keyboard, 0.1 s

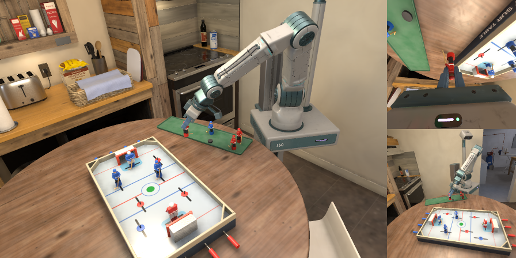R -83 565 955, -53 82 22, -37 1 -93, 13. Base. Camera 1677, -4 52 85, 100 8 0

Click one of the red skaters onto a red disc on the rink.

> a11 r5 s24 q4 x13
